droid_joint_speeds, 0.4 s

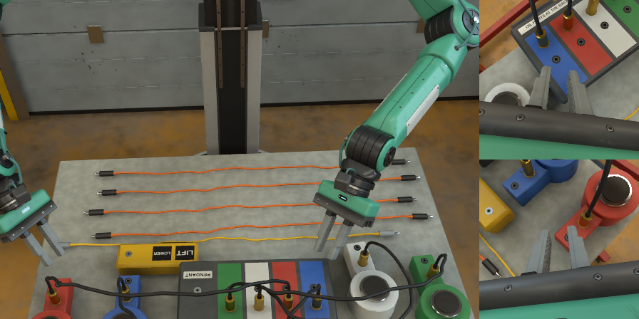R joints 34 52 -53 74 -86 38 -58, 667 -378 111, 46 47 -75, 79 -60 11, 21. L joints 41 35 -60 85 -134 42 -4, 705 153 150, 55 -39 -74, -70 -70 -15, 21. Torso joints 894. Base. Camera 1355 -41 1108, -68 3 -73, 5 100 0

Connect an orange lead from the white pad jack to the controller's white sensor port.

[0.25, 0.07, -0.37, 0.35, -0.82, 0.37, 0.66, 0.81, 0.15, 0.25, -0.20, 0.20, 0.18, 0.52, -0.33, 0.81, 0.000, 0.000, 0.000, 0.000]
